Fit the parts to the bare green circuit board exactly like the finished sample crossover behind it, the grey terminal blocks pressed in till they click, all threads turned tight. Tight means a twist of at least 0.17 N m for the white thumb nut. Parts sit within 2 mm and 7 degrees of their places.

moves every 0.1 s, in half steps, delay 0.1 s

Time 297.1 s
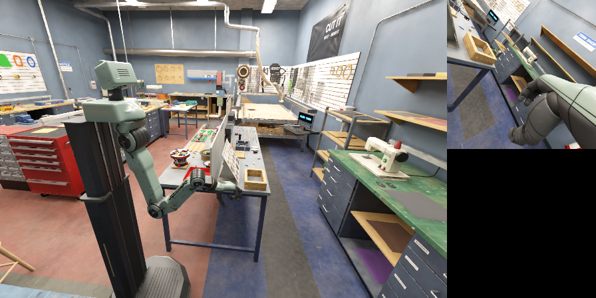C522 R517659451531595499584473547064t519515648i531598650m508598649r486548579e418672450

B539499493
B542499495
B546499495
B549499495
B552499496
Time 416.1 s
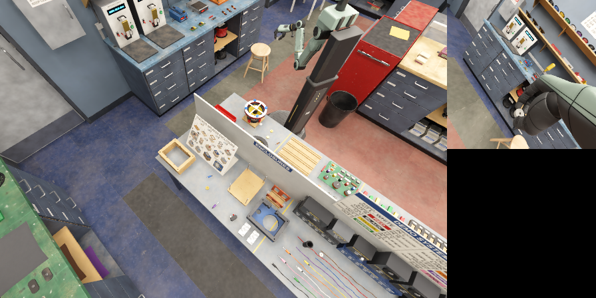C562 R648817739487595528412476540016t519539649i530574650m508574650r486552568e693828654

B475500520
B470499525
B465499530
R499498498 B460499532
R499500498 B455498535
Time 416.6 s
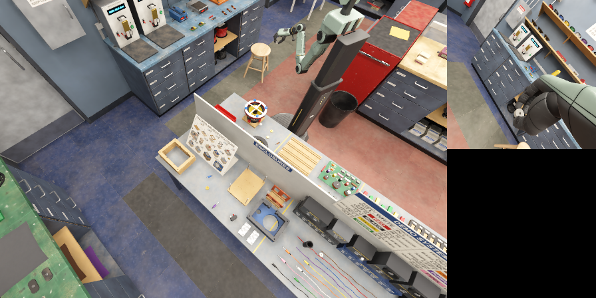C562 R644817721485595527409476533016t519539649i530574650m508574650r486552568e696828640

B451498539
B447498540
R501498497 B444497542
B441497545
B438497545
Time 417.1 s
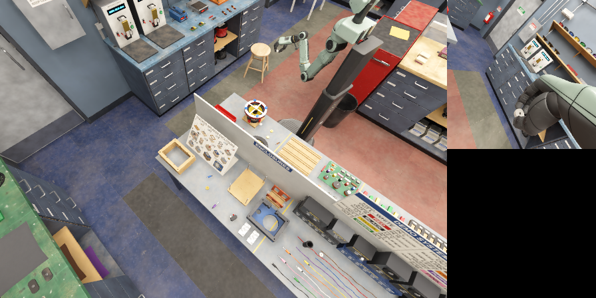C562 R641817686481595524405476520016t518539649i530574650m508574650r486552568e705828613

B437497546
B436497548
B436497548
B436497548
B437497547
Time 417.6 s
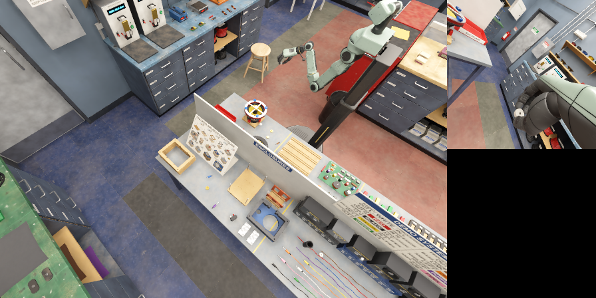C562 R644817646478595521403476504016t518539649i530574650m508574650r486552568e721828583

B438497546
B439497544
B442497542
B445497540
B449498537
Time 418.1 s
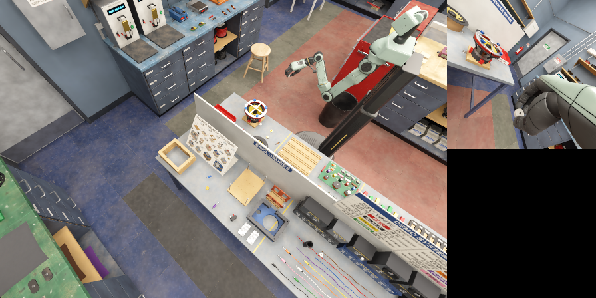C562 R655817604474595517404476486016t518539649i530574650m508574650r486552568e742828556

B453498534
B457498532
B461498528
R499500503 B466499523
B472499519
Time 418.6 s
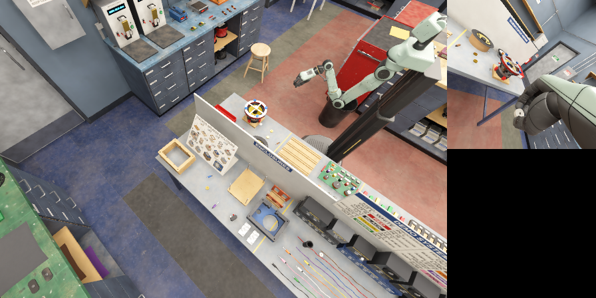C562 R670817572472595513407476472016t518539649i530574650m508574650r486552568e761828539

B478499516
B484499512
B490499508
hold
hold
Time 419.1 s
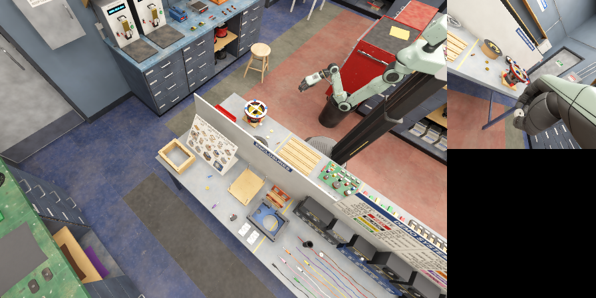C562 R677816561471595511409476467016t518539649i530574650m508574650r486552568e769828533

R499502503
hold
hold
hold
hold
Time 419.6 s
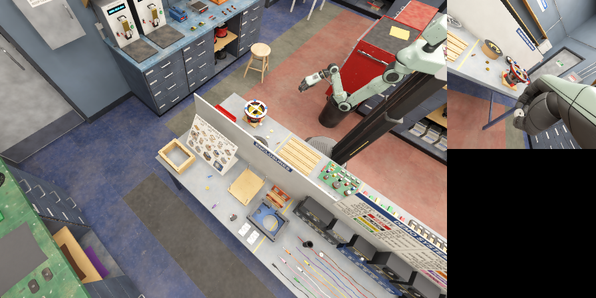C562 R677817561471595511409476467016t518539649i530574650m508574650r486552568e769828533

hold
R502502487500496500500 B500500500
R507504470501492497500
R513506443501484497500
R518510416501476497500
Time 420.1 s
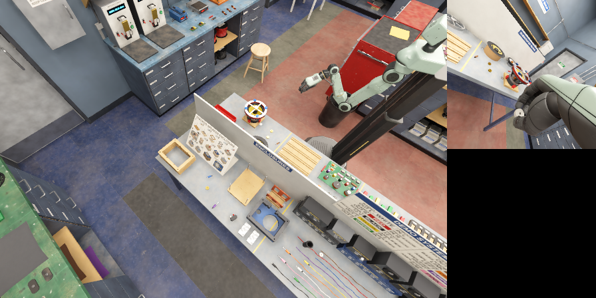C562 R678817557472595510410477464016t518539649i530574650m508574650r486552568e770829531

R525516393503470495500
R529518377503466495500
R528518368502462493500
R529518366502462493500
R529518366502462493500
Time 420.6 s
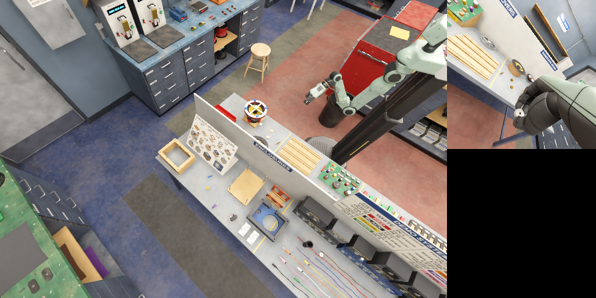C562 R685821527473596505423482439016t518539649i530574650m508574650r486552568e777831523

R528518368502462493500
R528518368500462494500
R529518366500462494500
R529518366500462494500
R527518367500460494500
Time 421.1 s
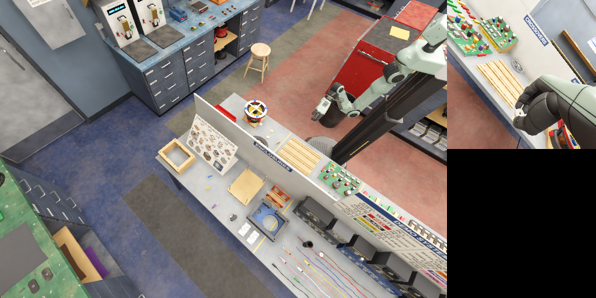C562 R693826491478598501448489415016t518539649i530574650m508574650r486552568e780831517

R527518367500460494500
R527518365502462493500
R527518365502462493500
R529518364500462494500t503513496i500494498m500493497
R529518366500462494500
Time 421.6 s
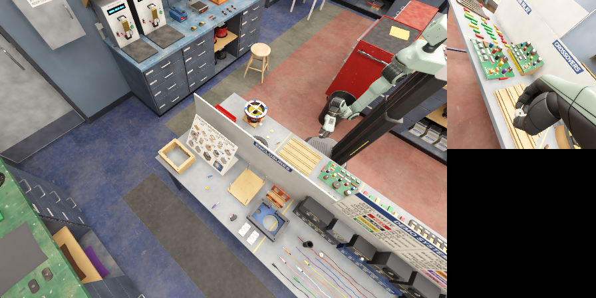C562 R701831457484599498478494403016t518539649i530574650m508574650r486552568e773830509

R529516366500462494500
R527516365500462494500
R526518363500462494500
R528518362500464494500
R527516367500464494500
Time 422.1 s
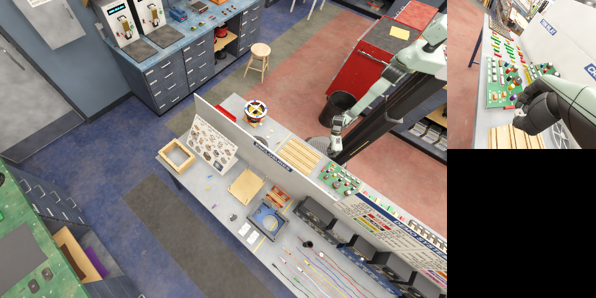C562 R710837417492600497518498402016t520539649i531574650m508573649r486552568e762825493

R526514375500466494500
R524514382500468494500
R522514394501470496500
R519512405499474496500
R516514415499476496500t500513496
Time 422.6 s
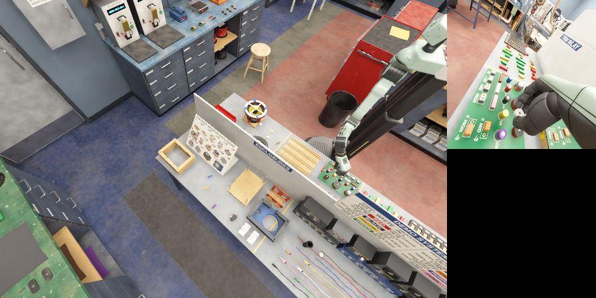C562 R717842384499600498548499412016t520539649i531574650m508573649r486552568e752813471

R512524429499482498500
R510536442497488499500
R508540461497494499500
R502532480
R499518492
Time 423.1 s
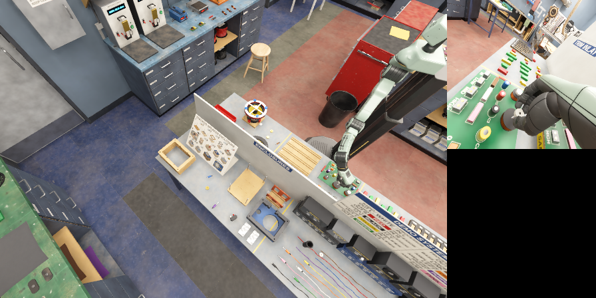C562 R722850366502600499561498420016t519539649i531574650m508573649r486552568e748801457

hold
hold
hold
hold
R499502503
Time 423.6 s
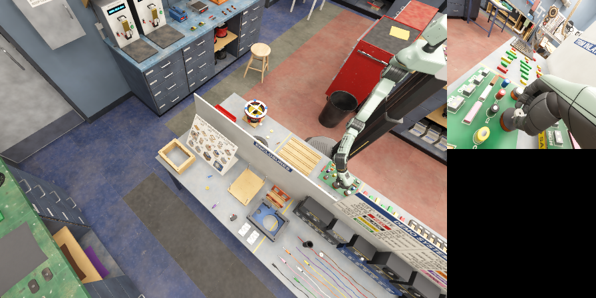C562 R722852365502600498560498420016t519539649i531574650m508573649r486552568e748801457

R501506502
R501508502
R501510502503500501500
R500510500
R502510499
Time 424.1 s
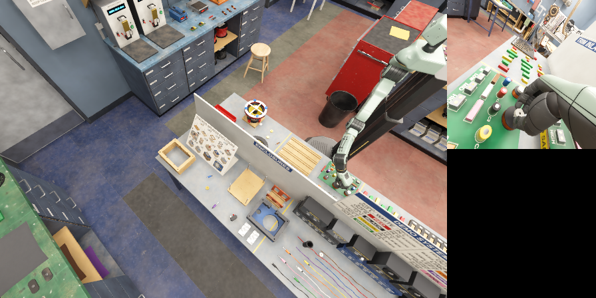C562 R721854365501600499560499420016t519539649i531573650m508573649r486552568e748801457

R501510502
R500510500
R500508500
R500504500t502513496
hold
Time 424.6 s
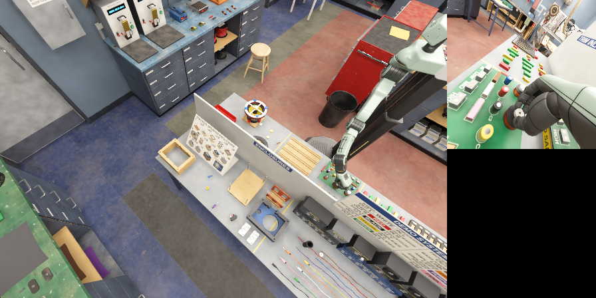C562 R722857365501600499560499420016t519539649i531574650m508573649r486552568e749801457

hold
Rt501508498i499496499m500496498
Rt500501500i500499500m500499500
R498498501t500499500i500501500m500501500
R498496501
Rt500499500i500501500m500501500
R501498502i500501500
R510500505497500499500t500496500i500504500m500504500
R519504513i500504499m500504499
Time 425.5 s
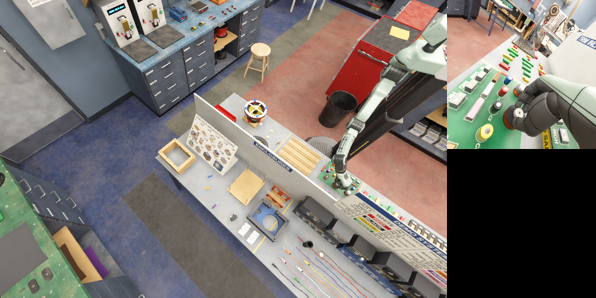C562 R722856365501600499560499420020t519537649i531576650m508576650r486552568e749801457

R519506525i500502500m500504499
R508502531m500501500
R484502509
R462502481
R449500466m499494499
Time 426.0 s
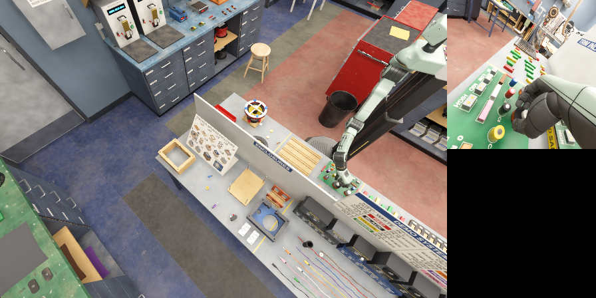C562 R724857370502600498560497420029t519533649i531579650m509584650r486552568e751806461

R454502465m499492498
R492500458i498495499
R535498459i498493499m500499500
R544496485i499498500m500501501r500499503
R532498519i500501500m500502501r500499506
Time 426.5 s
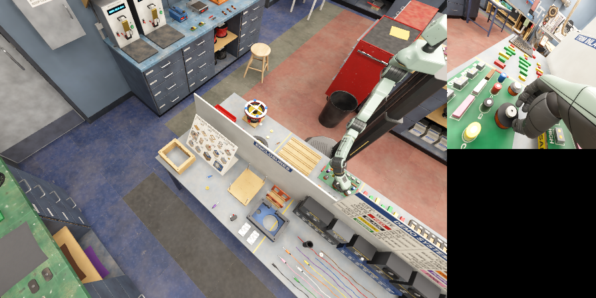C562 R720857359502600499560498420026t519533649i531578650m508577649r486552568e746795452

R534500527r500499506
R539502523t510504500m500501500r500498504
R520502540t512509500
R492502551t510513499r500499501
R465500527t503505499r500500502
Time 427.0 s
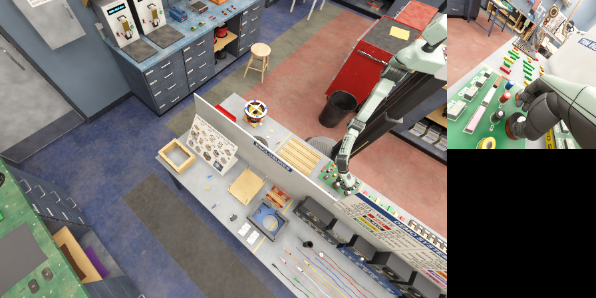C562 R727857365501600498560498420035t517526650i531579650m508579650r487549574e752805459

R452500489t498500500r500500503
R447500467t497498500
R456502462m499494498
R492500458
R533498460i499495499
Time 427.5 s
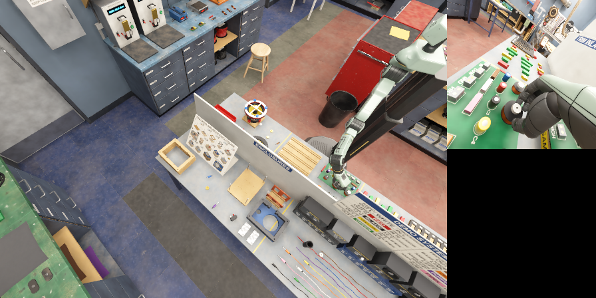C562 R718857365502600498561497421030t520534649i532584651m508580650r486549577e745797455

R542498488i500499500m500501500r500500501
R532498519r500500502
R534500527
R539500523t509504500
R521500539t511509499
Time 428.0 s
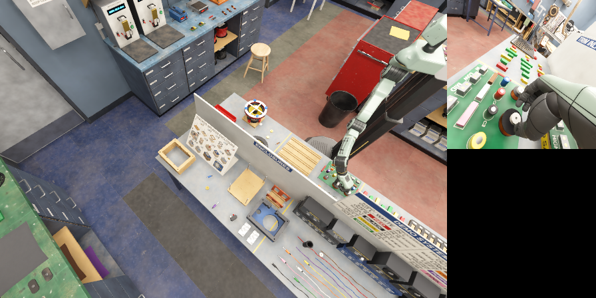C562 R723857362501600498560498420033t512528649i531579650m508580649r486549579e750801456

R494502551t509512499
R464502525t502505499
R451502487t498500500
R447500467t497498500m500497500
R456500464m500494499
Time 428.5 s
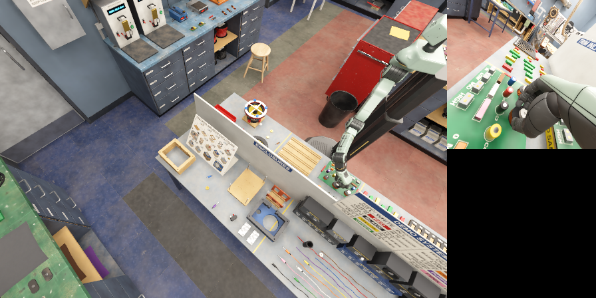C562 R723857369502600498561497420028t522535648i531579650m508584651r486549579e749803459

R493498460
R533498460i499495499m500499500
R542498486i500499499m500501500
R530498520
R516500524i500501500
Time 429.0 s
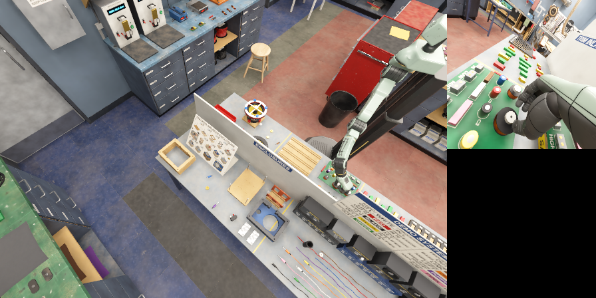C562 R722857359501600498560498420030t516530649i531579650m508579650r486549579e747796452

Rt508504500
Rt509506500
Rt508508500
Rt508509499
Rt507511499
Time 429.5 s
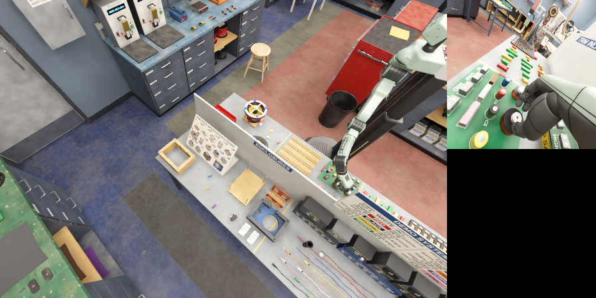C562 R723857362501600498560498420035t517526649i531580650m508580650r486549579e749800455

R508502499t506513498
R523502501t505514498
R537500504t505515498
R520500527t503517497
R487500551t500515497
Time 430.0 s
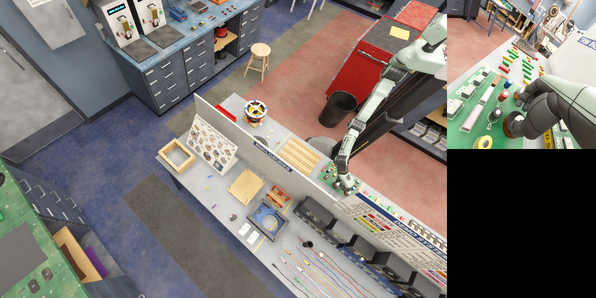C562 R725857363501600499560498420034t523526650i531580650m508580650r486549579e751803457

R462502532t497500500
R453500492t496492501
R449500468t496491501m499497499
R452502463t497494501m499493498
R488500458
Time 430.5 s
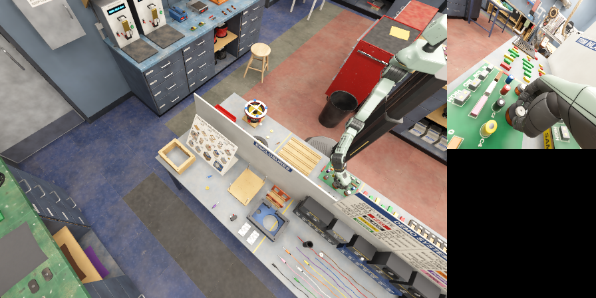C562 R720857366502600498561497421028t521535648i532583650m508582650r486549579e747801457

R530498458i499494499m500499500
R544498485i500498500
R535498518i500499500
R535500524i500501500
R540500520t509504500
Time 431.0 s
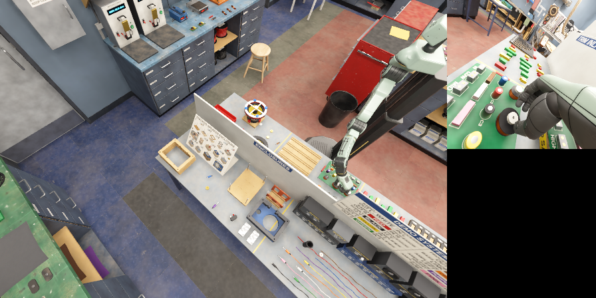C562 R723857361501600498560498420030t512530649i531579650m508579650r486549579e748799454

R523500537t511509499
R496502552t510513498
R467502528t503506499
R453502490t499500500
R448500469t497498501
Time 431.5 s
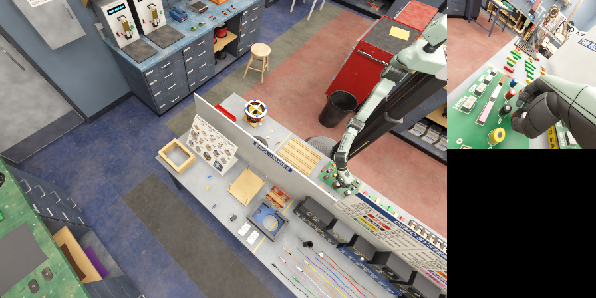C562 R725857370502600498560497420027t523535648i531580650m508582650r486549579e751806461

R453500465
R489498460
R530498456i499494499
R542498482i500498500
R533498516
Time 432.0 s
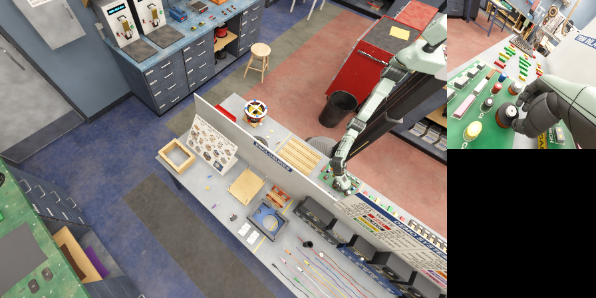C562 R720857360502600498560497420028t520533649i531580650m508579650r486549579e746795452

R534500527i500501500
R541502522t508504500
R525502536t511508499
R496502552t510513498
R468500530t503506499
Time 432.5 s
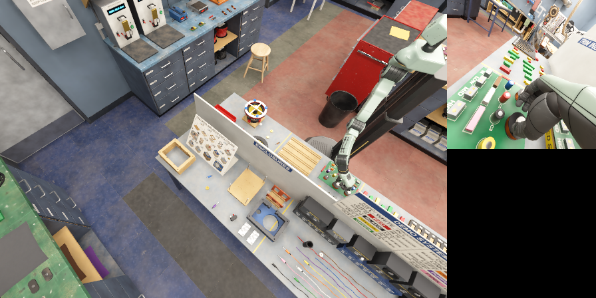C562 R727857366501600498560498420031t519529649i531580650m508579650r486549579e752805459

R453500490t499500500
R447500467t497498500
R452502463
R489500460
R530498458i499495499
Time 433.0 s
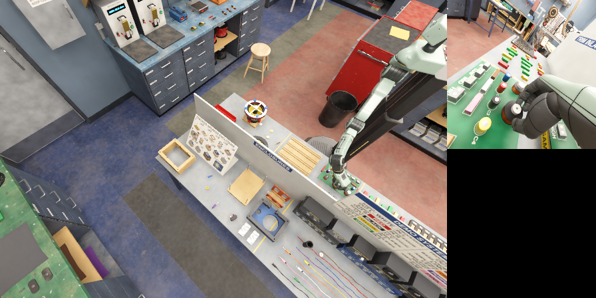C562 R717857364502600498561497421029t520533648i532584650m508580650r486549579e745797455

R543498484i500498500
R534498518i500499500
R534500527t503502500
R540502520t508503501
R525502536t511508500
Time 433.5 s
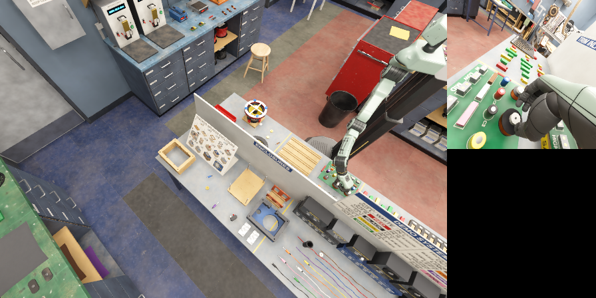C562 R724857362501600498560498420034t511526648i531579650m508579650r486549579e750801456

R496502552t510513499
R467502528t503506499
R453500492t499500500
R465500482t497498500
hold
